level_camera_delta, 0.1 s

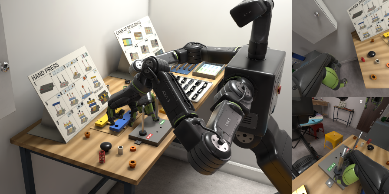R 58 780 1445, 42 90 -6, -14 0 -99, 23, tips 15 20 125, 15 74 125, 6 43 74, -10 41 65, -21 39 60. L -65 598 1054, 0 100 1, 99 0 -10, 26, tips 15 -18 124, 15 -75 125, 6 -43 74, -10 -40 66, -22 -39 60. Base. Camera 828, 1 43 90, 100 -2 0

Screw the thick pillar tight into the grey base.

R501500499500446500501i499500500m500500500r500500501l500500500 L500500500500500500499t500501500i500500500m500500500r500500500l500500500 B500500500
